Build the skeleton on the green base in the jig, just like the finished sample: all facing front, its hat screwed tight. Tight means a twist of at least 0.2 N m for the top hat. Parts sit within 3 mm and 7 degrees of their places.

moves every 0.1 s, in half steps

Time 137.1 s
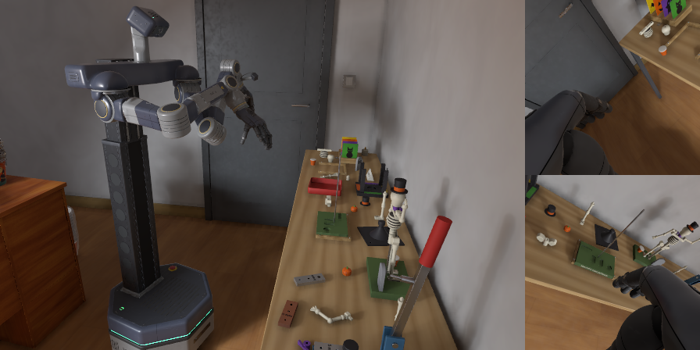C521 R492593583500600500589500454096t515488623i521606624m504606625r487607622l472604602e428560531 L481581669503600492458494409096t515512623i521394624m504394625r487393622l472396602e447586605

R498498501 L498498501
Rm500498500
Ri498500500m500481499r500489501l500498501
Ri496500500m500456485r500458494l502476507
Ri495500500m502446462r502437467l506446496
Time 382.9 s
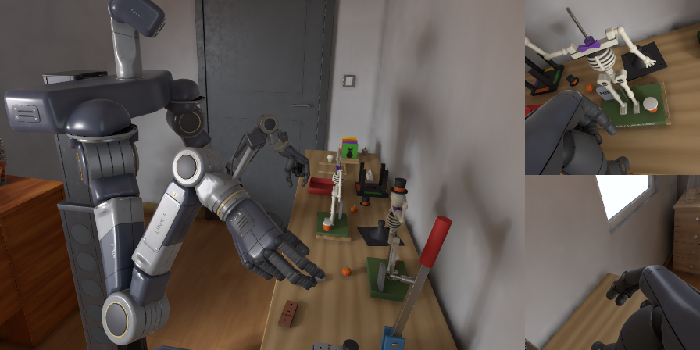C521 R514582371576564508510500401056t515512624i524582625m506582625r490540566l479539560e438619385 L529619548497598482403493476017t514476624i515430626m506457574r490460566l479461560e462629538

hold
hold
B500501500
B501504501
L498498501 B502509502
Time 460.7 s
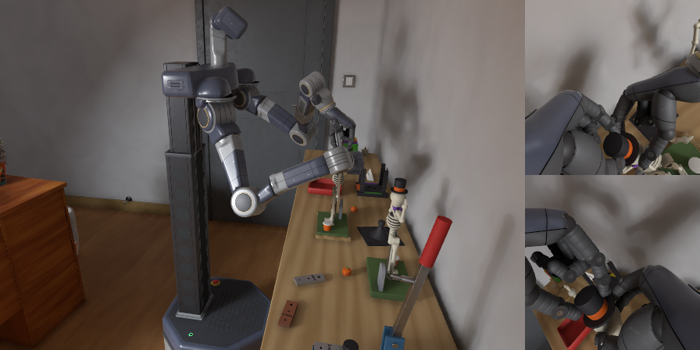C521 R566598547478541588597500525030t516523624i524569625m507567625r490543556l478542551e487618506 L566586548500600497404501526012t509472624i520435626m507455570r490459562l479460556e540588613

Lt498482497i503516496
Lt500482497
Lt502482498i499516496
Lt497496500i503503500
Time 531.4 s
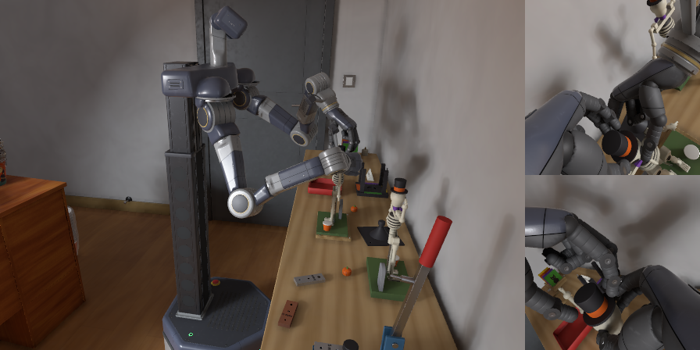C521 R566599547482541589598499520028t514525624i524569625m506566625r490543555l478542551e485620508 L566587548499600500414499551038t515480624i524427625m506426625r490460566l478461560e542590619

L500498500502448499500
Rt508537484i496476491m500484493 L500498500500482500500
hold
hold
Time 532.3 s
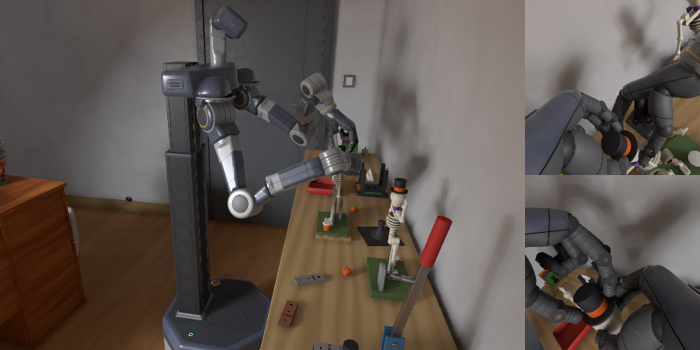C521 R566599547482541589598499520028t516525624i523568625m507566625r490543555l478542551e485620508 L566588548500600500407500537024t515473624i524433626m506434626r490460566l478461560e541589616

L499502503500500500500t501492498i499504498m500504498r500500499l501500499
L499504503t502477492i498509496m500510495r500500497l501500498
L498504501t504465484i497516494m499516492l501500497
Lt504465483i498517494m499516492r500500497
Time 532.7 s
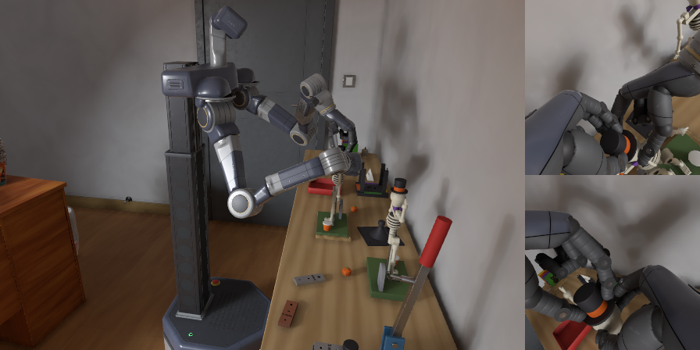C521 R566599547482541589598499520028t516525624i523568625m507566625r490543555l478542551e485620508 L565588548500600500407500537020t515470624i523435625m506436625r490460564l479461558e541589616

Lt504465483m500517491r500500497l500500498
L501502502i498518494m500517492r500500497l500500498
Lr500500497l500500498
Lr500499497l501499498
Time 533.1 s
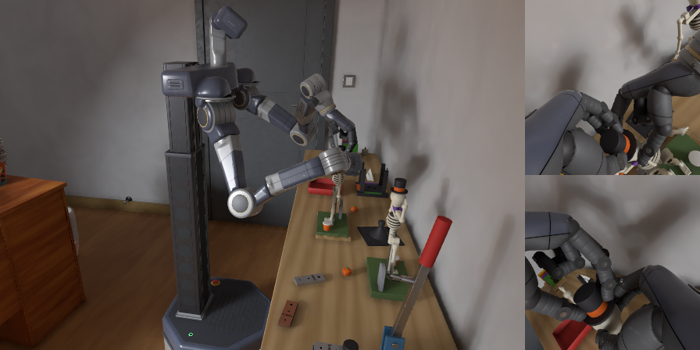C521 R566599547482541589598499520028t516525624i523568625m507566625r490543555l478542551e485620508 L566588548500600500407500537019t515469623i524435625m505436624r490460560l479460554e541589616

Lt504466484l501499498
hold
Lt504467485i497517494m501515493r500499498l500500498
hold
Rt506537485i498477492 Lt503468485i497516494l499499499
L498502501t503468486r499499499
L498508501
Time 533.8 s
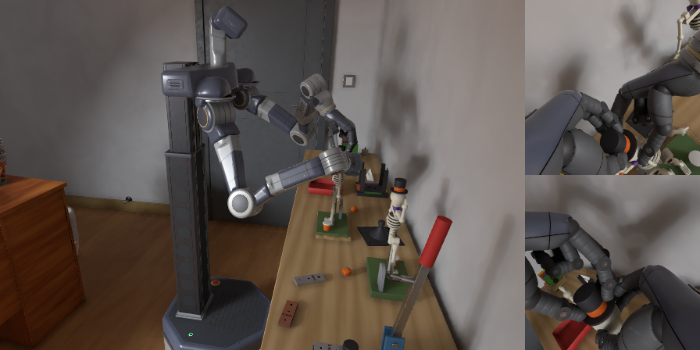C521 R566599547482541589598500520028t516525624i524568625m507566625r490543555l478542551e485620508 L566588548500600500407500537019t515470624i525435625m506436624r490458557l478459551e541589616

L499512498
L499514498
L500516500501502502500
L500516500501516502500t503466484i497516494r500499499l501500499
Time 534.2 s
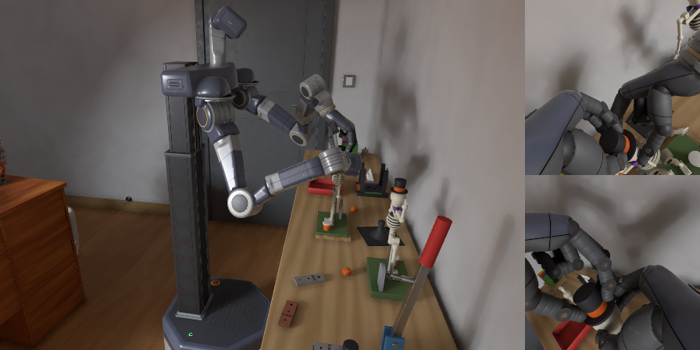C521 R566599547482541589598500520028t516525624i524568625m507566625r490543555l478542551e485620508 L565589548500600500407500537019t515470623i524435625m506436624r490458556l478458551e541589616

L500518500501530502500
L499518498500538500500
L499516498500536500500t503465484i497517494m499516493
L499516498501524502500
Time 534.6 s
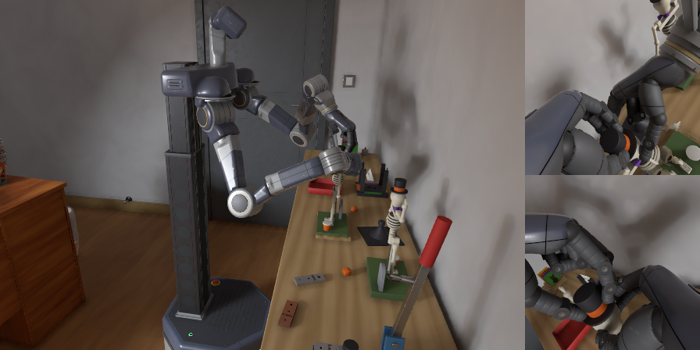C521 R566599547482542589598500520027t516525624i524568625m507566625r490543555l478542551e485620508 L566589548501600499419501558018t519469623i524435625m505437624r490457556l478458551e542591621

hold
hold
L498516496503504501500
L497516495503512501500
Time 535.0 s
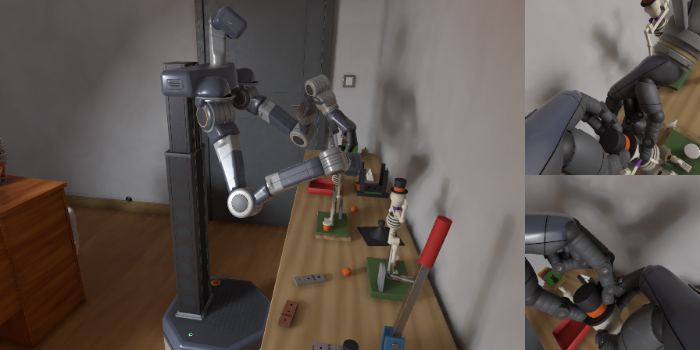C521 R566599547482541589598500520027t516525624i524568625m507566625r490543555l478542551e485620508 L566589548500600500422500562018t520469623i523435625m504438623r490457556l478458551e542592621

L497518495503520501500
L497518495503524501500
L495518494503524501500
L495518494501516502500
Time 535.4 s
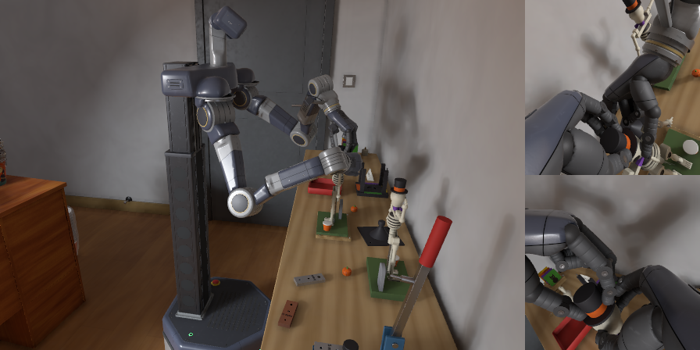C521 R566599547482542589598500520027t515525624i524568625m507566625r490543555l478542551e485620508 L566589548501600500431500573017t522470623i523435625m504440623r490457556l478458551e542592623

hold
hold
L499500498500500500500
hold
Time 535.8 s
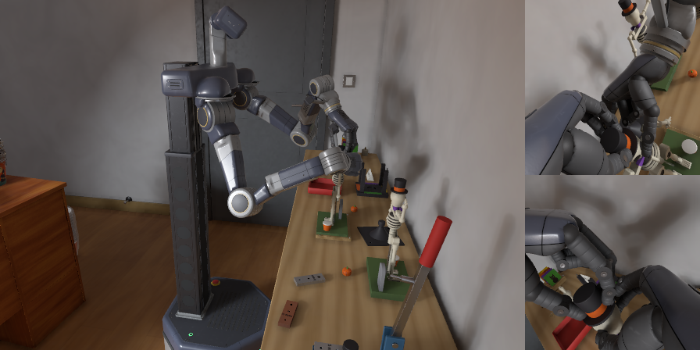C521 R566599547482541589598500520027t516525624i524568625m507566625r490543555l478542551e485620508 L566589549500600500433500574017t522470623i523434625m504440623r490457556l478458551e542592623

hold
hold
hold
L498500501500500500500
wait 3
L498500501500500500500
hold
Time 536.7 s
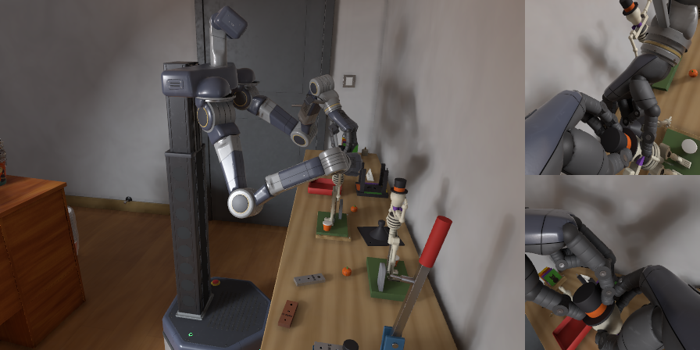C521 R566599547482541589598500520027t516525624i524568625m507566625r490543555l478542551e485620508 L566589549500600500432500573017t523470623i523434625m504440623r490457556l478458551e542592623

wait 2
Lt498470487i498516495m501511495
Lt499487496i499507498m501504498
Lt500501500i500499500m500499500
L498500501t499502500i500498500m499498500
Lt499503500i500497500m499497500
hold
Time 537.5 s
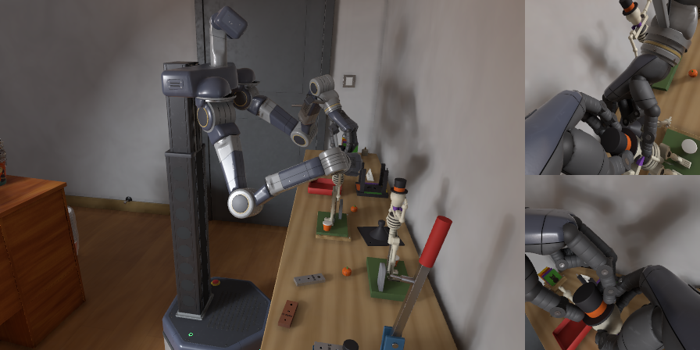C521 R566599547482541589598500520027t516525624i524568625m507566625r490543555l478542551e485620508 L566589549500600500432500573024t523473624i523431625m503437623r490457556l478458551e542592623

hold
Lt498502500m501498500r500501501l500501501
Lt496502500i500502500m502497501r500501502
Lt495501501m502496502r500502506l500501504
Lt495501501i500501501r500501505
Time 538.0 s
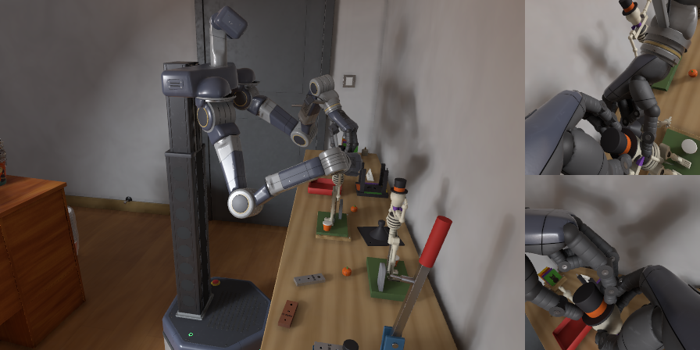C521 R566599547482541589598500520027t516525624i524568625m507566625r490543555l478542551e485620508 L566589549500600500432500573028t518475624i523431625m505433625r490459560l478460553e542592623

Lt496499501i500499500m501500501r500501508l501501507
L495506498500502500500t498495500m501504500
L492514493502506499500t499494500
L492516493t500497500m500504501
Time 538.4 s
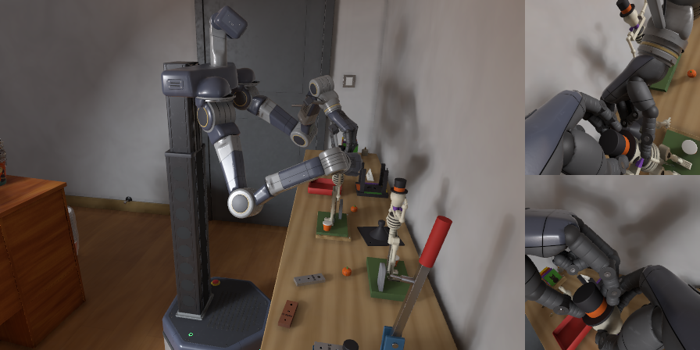C521 R566599547482541589598500520027t516525624i524568625m507566625r490543555l478542551e485620508 L566589548501600500434501575025t514474625i523430625m506437624r490460566l479461559e542592623

L494516496t501495499i500501500m500499501
Lt503479494i499509498m500506498r500500498l500500499
Lt505465485i498516495m500512494r500500497l500500497
Lt506459481i498517495m499516493r500500497l501500497
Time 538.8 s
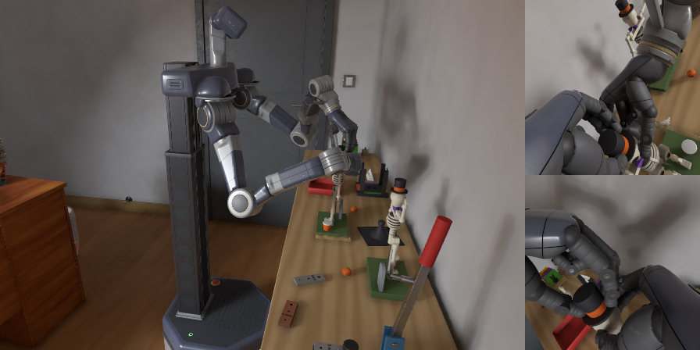C521 R566599547482541589598500520027t516525624i524568625m507566625r490543555l478542551e485620508 L566589548501600500434500575022t514472624i523433625m506437624r490460564l478461557e542592623

Lr500500497
Li498518494r500500497l501499498
Lr500500497l500500498
hold
Lt506461482m501515493r500499497l500500498
L497514497502500504500
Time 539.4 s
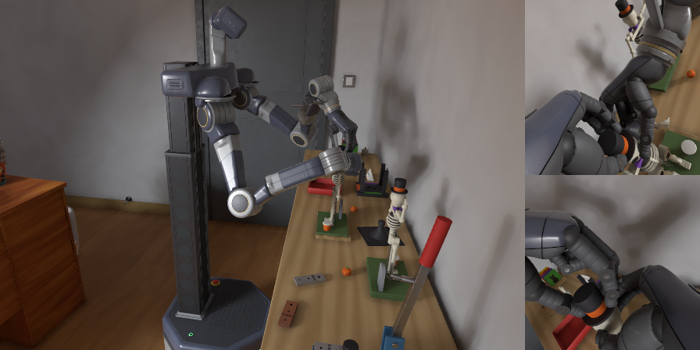C521 R566599547482541589598500520027t516525624i524568625m507566625r490543555l478542551e485620508 L566589548501600500434501575021t513472624i523433625m505438624r490460560l479460554e542592623

L497516499
L496518500502498504500t506462483i498517495r500499498l500499498
L496518500502508504500
L496520502503524503500
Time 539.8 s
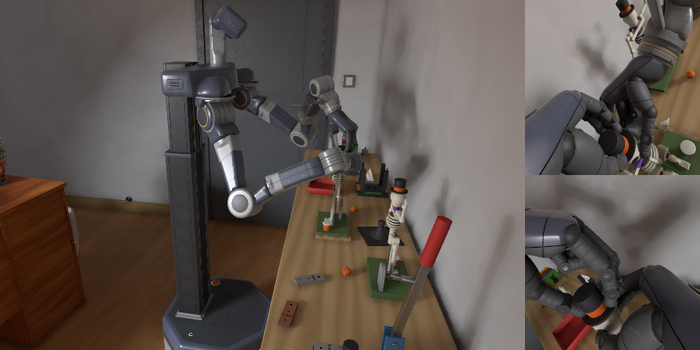C521 R566599547482541589598500520027t516525624i524568625m507566625r490543555l478542551e485620508 L566589548500600499435500576021t514472624i523433625m506438624r490458557l478459552e542592623

L496520502503532503500t505463483i499516495m500514494r500499499l500499499
L496520500503534503500
L496520500503534503500
L495520498503534501500
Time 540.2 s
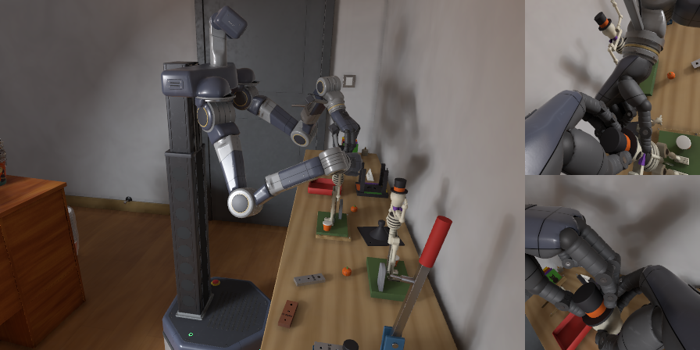C521 R566599547482541589598500520027t516525624i524568625m507566625r490543555l478542551e485620508 L566589548500600500454500589021t521471624i523432625m506439624r490458556l478458551e543592625

L494520496503532501500t499462482i499518494r499499499
L492520497503528503500
L492520497503520503500
hold
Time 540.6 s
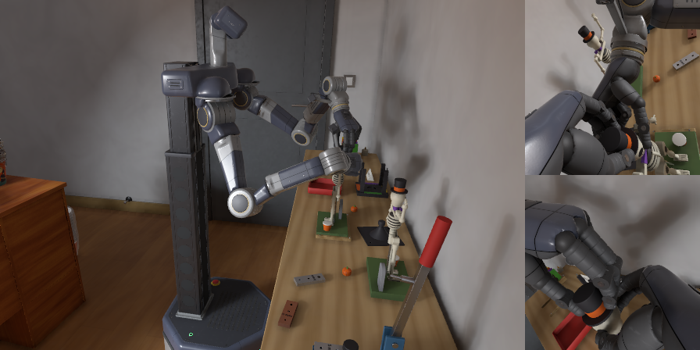C521 R566599547482541589598500520027t516525624i524568625m507566625r490543555l478542551e485620508 L567589548500600500469500595021t525472624i522431625m506441623r490457556l478458551e544591626

hold
L490518498t497462483
L490516498t495469488i500515496m500507496r500501502l500501501
L489512496t494490497i501504499m500496500r501503503l501503503
L488508497t491507500i502496501m500486502r500502508l501502507
L487500495t490511500i502494501m500484502r500503506l501501507
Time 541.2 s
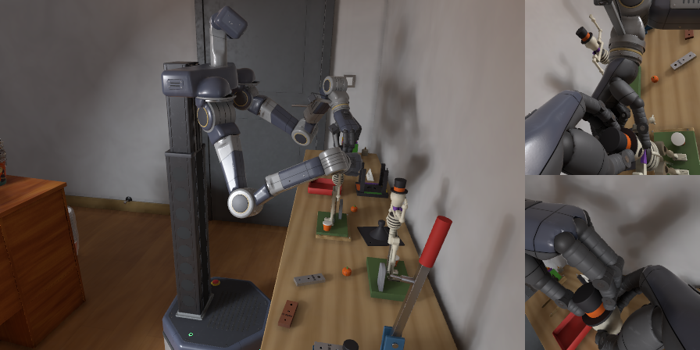C521 R566599547482541589598500520027t516525624i524568625m507566625r490543555l478542551e485620508 L566589548499600501471499596024t522472624i522431625m506436624r490460560l478461554e544591625

L489492496t491512500i502492501m501485502r500500502
R498500501500504500500 L493480499t496507500i501496500m501489501r500500502
R498500501500508500500 L495470503t499501500m500498500r500500502l500500501
R498500501500510500500 L496466502t501499500i500501500m500502500r500500502
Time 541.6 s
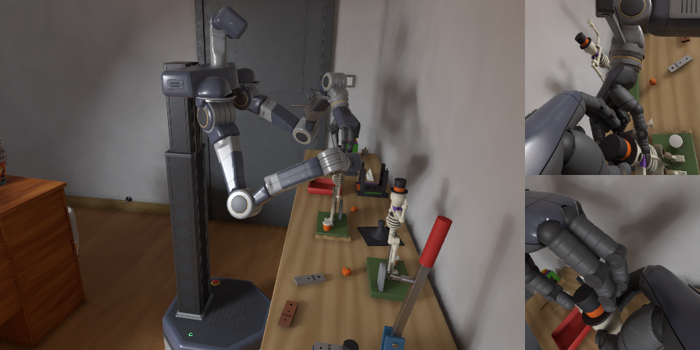C521 R566599547484541590598500517027t516525624i524568625m507566625r490543555l478542551e484621509 L565586547499600501472498596045t514483624i524424626m506421625r490460564l479461559e544588624

R498500501500510500500 L496468502m500503500r500500502
R498500501501510502500 L498474501m500502500r500499501
R498500501499510503500 L499480503
hold
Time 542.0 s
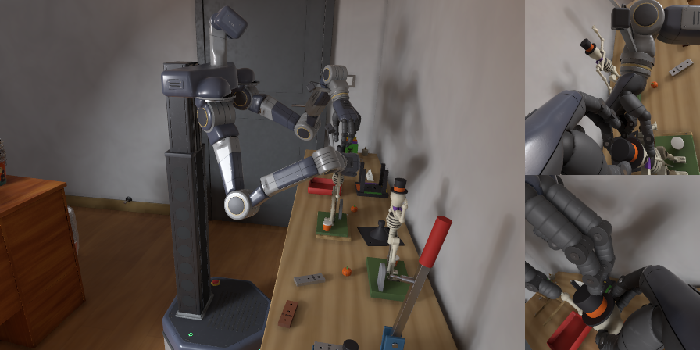C521 R566599547490541591599500511027t515525624i524568625m507566625r490543555l478542551e481622510 L565580547499600502472498596042t515482624i524425626m506424625r490460566l478461559e546584622

L499496503
hold
hold
Rt506529490i497483494m498488495 L499494503
Rt502510498i499494499m499496499 L497488503
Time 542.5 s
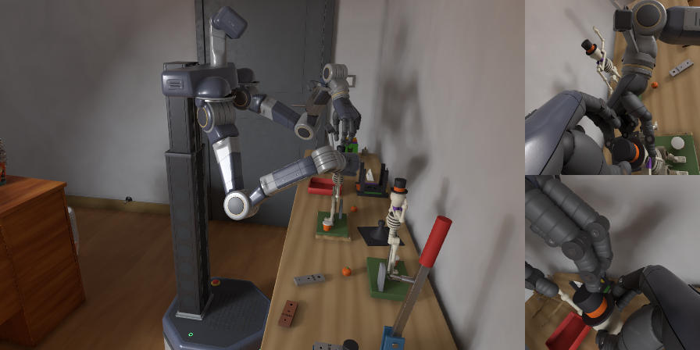C521 R566599547490541590599501510028t515525624i524568625m507566625r490543555l478542551e481622510 L565579547499600502472498596042t515482624i524425626m506424625r490460566l478461559e546584622

R499500503t500499500i500501500m500501500 L495482504
Rt500498500i500502500m501502500 L494478505
R499496503500500500500t500498500i500503500m501503500 L491476509
R498494501500498500500t500497500i500504500m501504500 L487472510
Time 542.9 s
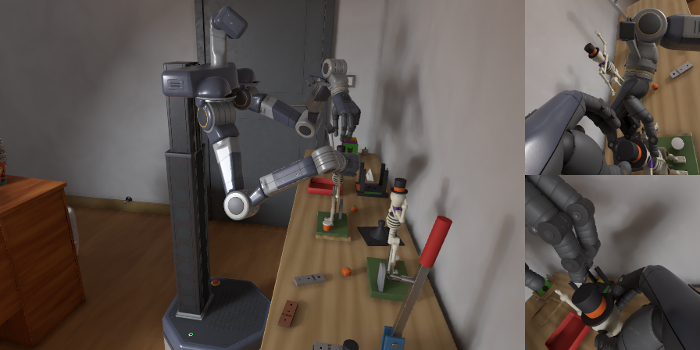C521 R566599547490541591599501510033t515521624i524571625m507568625r490543555l478542551e481622510 L564575548499600502472498596042t515482624i524425626m506424625r490460566l478461559e546581621

R499492498500496500500t500489500i500511500m500512500r500498504l500498503 L484472514
R499492498499494498500t500488500i500510500m499513500r500499503l500499503 L481474515
R500492496t500493500r500498506l501498505 L478478519e509486516
R500490491500496500500l500499503 L474480521e514482526
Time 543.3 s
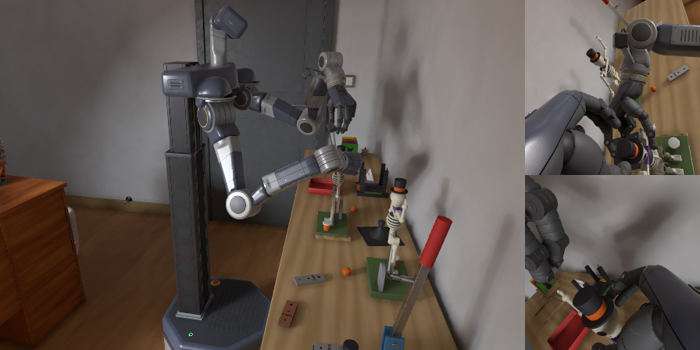C521 R566598546488542590599500513056t515510624i524581625m506581625r490541560l478540554e483621509 L560569551499600501472498596042t515482624i524425626m506424625r490460566l478461559e548578622

R500488487t500501500i499501500 L471484524e513484529
R502486479r500500502l500500502 L468486526e512486532
R502482471r500500502 L466492527e512486536
R504478465r500500502 L466494527e511488533
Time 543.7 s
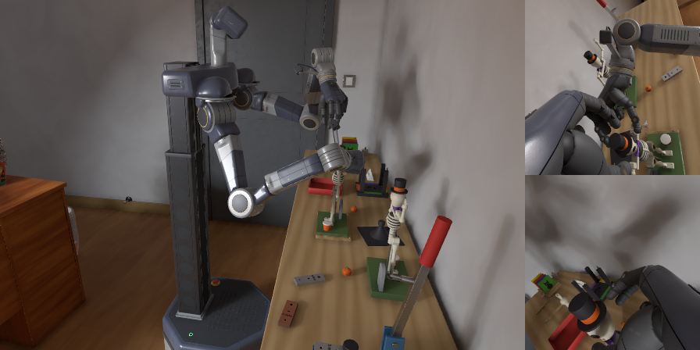C521 R567595541487542590599500515056t515511624i523582625m506582625r490540563l478540557e485618505 L554566556499600501472498596042t515482624i524425626m506424625r490460566l478461559e551574629

R506474460r500500502l501500502 L468494526e509490533
R507472457r500500502 L471496522e508486532
R506470455 L474498521e506488528
R505472458l500499501 L478500519e505494524
